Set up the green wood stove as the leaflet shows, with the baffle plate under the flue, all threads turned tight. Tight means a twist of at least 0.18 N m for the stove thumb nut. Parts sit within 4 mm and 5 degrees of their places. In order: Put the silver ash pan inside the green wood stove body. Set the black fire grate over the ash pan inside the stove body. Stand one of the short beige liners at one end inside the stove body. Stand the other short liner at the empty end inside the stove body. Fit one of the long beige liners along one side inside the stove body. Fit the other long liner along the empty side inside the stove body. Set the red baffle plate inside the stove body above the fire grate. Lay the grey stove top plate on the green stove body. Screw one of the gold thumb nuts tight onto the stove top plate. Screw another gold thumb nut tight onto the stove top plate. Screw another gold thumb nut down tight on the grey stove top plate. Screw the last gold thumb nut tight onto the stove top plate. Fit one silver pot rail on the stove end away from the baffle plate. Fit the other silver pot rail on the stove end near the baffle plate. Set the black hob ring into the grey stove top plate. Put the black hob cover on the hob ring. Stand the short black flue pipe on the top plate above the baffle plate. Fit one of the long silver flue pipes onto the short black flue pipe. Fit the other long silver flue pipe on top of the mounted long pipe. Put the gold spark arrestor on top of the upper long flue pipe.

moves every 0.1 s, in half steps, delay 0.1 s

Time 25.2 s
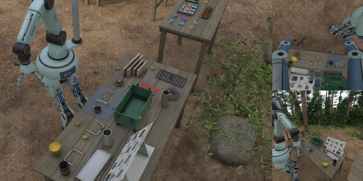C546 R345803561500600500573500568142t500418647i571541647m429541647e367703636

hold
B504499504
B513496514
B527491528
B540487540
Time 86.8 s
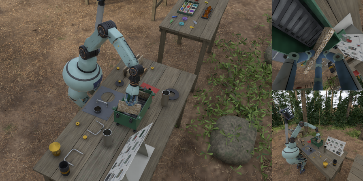C546 R505840548486594470482467407005t500484645i507505643m497505645e464746629

R486528475496532489500
R488532476495528491500
R488538478497520493500
R489540480498510498500m526478472
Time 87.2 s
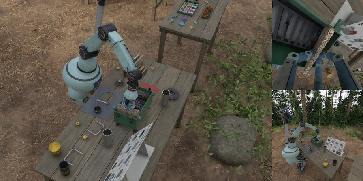C546 R502847543486594470460467414005t500484645i507505643m497505645e465749625

R491542482
R495538491
R498532498
R500520500
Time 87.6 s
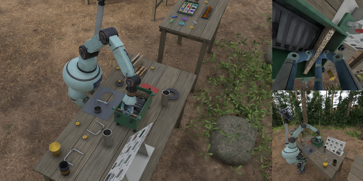C546 R501855540485594470457467416005t500484645i507505643m497505645e467753621

R502512500
R502506500
hold
hold
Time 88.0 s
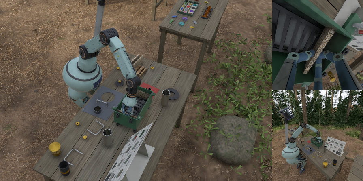C546 R501858540485594470458467416005t500484645i507505643m497505645e468754620

hold
Rt500516492i485491490m515488488
Rt500500499i499500500m501500500
Rt500498500i502501500m498501500
Rt500496500i503502500m497502500
Rt500497499i503502499m497502499
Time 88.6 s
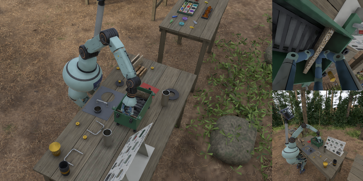C546 R501858540485594470458467416010t500481646i509506644m495506646e468754620

Rt500498500i502501500
Rt500500499m498501500
Rt500503500
R500496502
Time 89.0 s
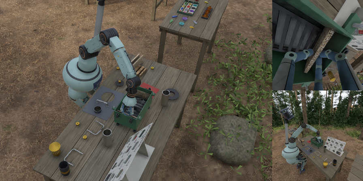C546 R501858540485594470458467416015t500479645i511508643m493509645e468754620

R501488506m499499500
R505480509i501499500
R505478509
R506474511m499498499
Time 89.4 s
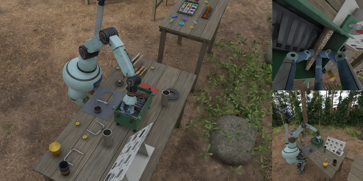C546 R501855541486594470458467416014t500481645i512508644m492509645e467753621

R507468517i501500500m496500500
R509468518t500499501i503502502m492503501
R506474513t500498501i505502502m491503501
R503486509t500498501i505502502m493502501
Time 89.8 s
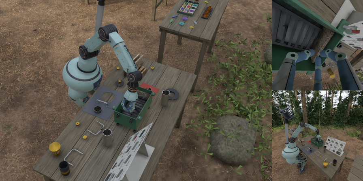C546 R503848544486594470458467416018t500481646i513508644m487509645e466750624

Ri504502502m496501501
R502500500
Rt500499500
hold
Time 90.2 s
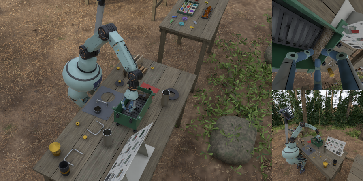C546 R503847545486594470458467416025t500479646i518510647m482511646e465749625

Ri501500500
hold
hold
hold
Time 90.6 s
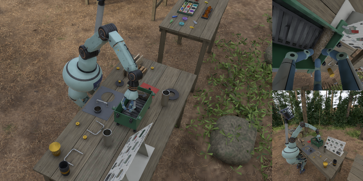C546 R503847545485594470458467416027t500479646i519511647m482511647e465749625

hold
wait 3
R500486500t500498500i501501500m498501500
R500470502500496500500
R501452508505476507500
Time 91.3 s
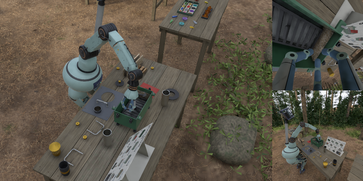C546 R503844545486594470459467415029t500477646i519511647m481511647e465748626

R501444518512452514500
R502448537515438517500
R501460551515436519500
R502472561513436517500
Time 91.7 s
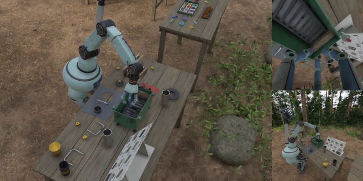C546 R504834551487595473494472404030t500477646i520511647m480512647e462744630

R501484565515434517500
R502492569515434517500
R502498569513434517500
R502502567514436515500
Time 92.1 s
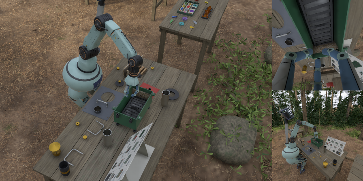C546 R504831565487596476543483411030t500477646i520511647m480512647e458739639

R502506569516434515500
R502508569516436513500
R502508569514434513500
R502508567514434513500
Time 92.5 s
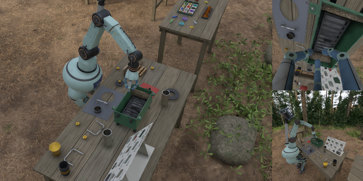C546 R504833580488597480581498442030t500477646i520511647m480512647e454735646

R502508569514434511500
R502506569514434511500
R502508569514432511500
R502508567512436510500
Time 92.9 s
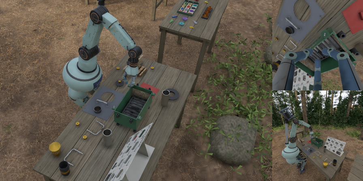C546 R505834596489598483599509488030t500477646i520511647m480512647e450733651

R502508569513434508500
R500506569513434508500
R501508567513434508500
R502508567513434506500
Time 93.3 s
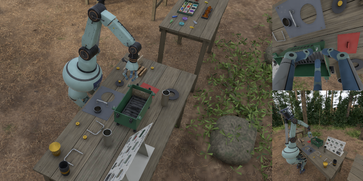C546 R505836611490599486591515538030t500477646i520511647m480512647e446731655

R504508570513432506500
R502508569513432506500
R502508569513432506500
R502508567511434504500
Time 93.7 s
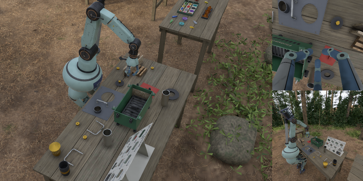C546 R506838626491599491560513579030t500477646i520511647m480512647e443730658

R501508567512434502500
R502508569514432502500
R502508567512434502500
R502508567512434502500
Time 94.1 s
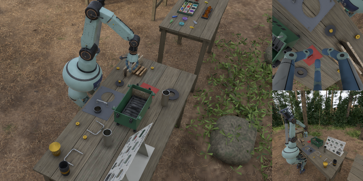C546 R506840641492600495514506599030t500477646i520511647m480512647e440729659

R502508569512432502500
R502508567510434500500
R502508569510432500500
R502508567510434500500
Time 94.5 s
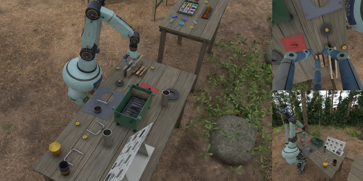C546 R507841656493600498464499593030t500477646i520511647m480512647e440729659

R502508569513432498500
R502510567511434498500
R502514569511438498500
R502526582508458499500
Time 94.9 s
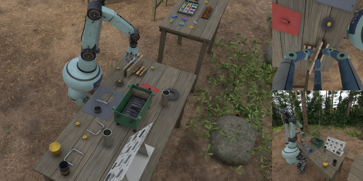C546 R507843671494600502423494564030t500477646i520511647m480512647e441729660

R503540588504482499500
R501550565502494498500
R501550531
R501534506
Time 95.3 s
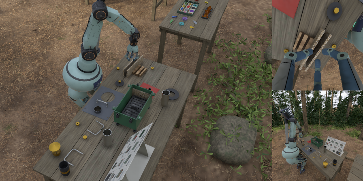C546 R507852686494600503414493551030t500477646i520511647m480512647e449731662

R500520500
hold
R500502500
hold
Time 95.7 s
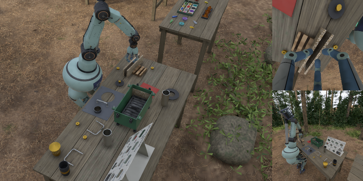C546 R508856687494600504415493552030t500477646i520511647m480512647e453732663

hold
R510510514
R519520530
R527526543
R530530548500502500500
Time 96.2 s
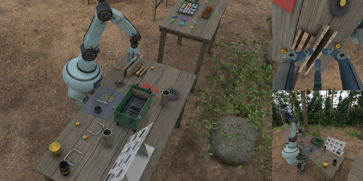C546 R511860692494600504415493552030t500477646i520511647m480512647e459735666

R527538543
R521546532
R511548516
R503542505
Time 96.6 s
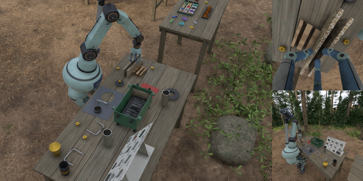C546 R515868699494600503415493552030t500477646i520511647m480512647e468739670

R500530500
R500518500
hold
R500502500
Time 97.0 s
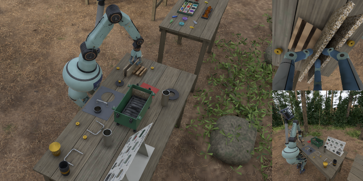C546 R516874699494600504415493553030t500477646i520511647m480512647e473742672

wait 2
Rt500504500i496497500m504497500
hold
Rt500504500i495497500m504497500
Rt500504500i495497500m505498500
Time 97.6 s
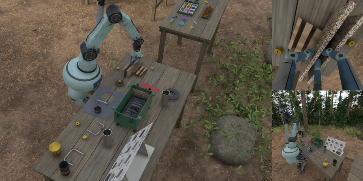C546 R516874699494600504415493553023t500480646i517509647m483510647e473742672

Rt500504500i495497500m505498500
Rt500504500i495497500m505498500
Rt500499500i499500500m505497500
Ri500500499m505496500
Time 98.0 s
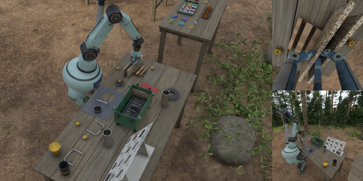C546 R516874699494600504415493553016t500483647i513508648m487508647e473742672

Rm505496499
Rm506496499
Rm506496499
Ri500499500m504497499
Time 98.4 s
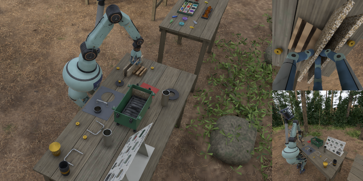C546 R516874699494600504415493553014t500480647i513508647m492506648e473742672

Rt500513495i486491492m514491490
Rt500523487i473484480m526484477
Rt500531481i467481471m532479466
Ri471483473m530480469
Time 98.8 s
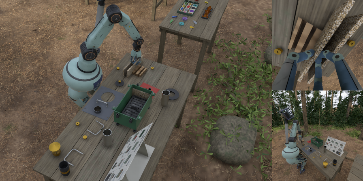C546 R516874699494600504415493553005t500482646i507505644m497505645e473742672

R500492500i471483474
R500478500
R500462500
R498448500
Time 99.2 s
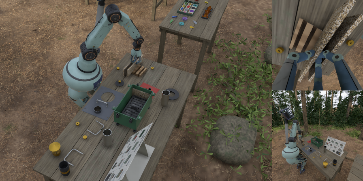C546 R516871699494600504415493553005t500483646i507505644m497505645e471741672

R500438500m530480469
R502436500
R500436498500502500500
R499434496498508500500
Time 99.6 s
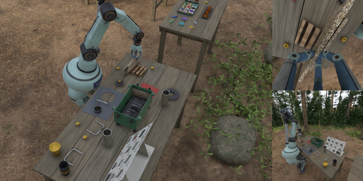C546 R516858699494600504415493553005t500483646i507505644m497505645e463736669

R500430478496524497500
R499432445495546495500
R499442415495562493500
R499456400495568491500
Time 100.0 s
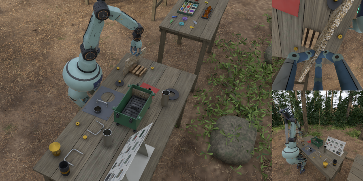C546 R516843691498600502431497572005t500483646i507505644m497505645e452732664

R500468396495568491500
R500474392495568491500
R499474390498568489500
R498474392498566487500
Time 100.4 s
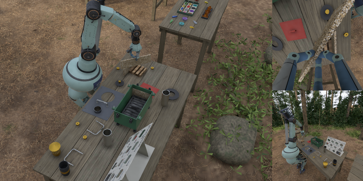C546 R516836668506600500474502597005t500483646i507505644m497505645e439729660

R499474390498566487500
R501476391500568488500
R501476391502568488500
R499474390504568487500
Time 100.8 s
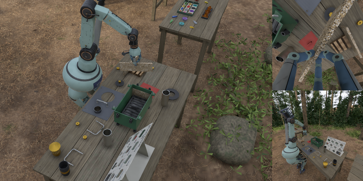C546 R516831645514599496524501597005t500483646i507505644m497505645e432728661

R499474388505568485500
R499474390505566485500
R501476391507564485500
R501474389509566485500
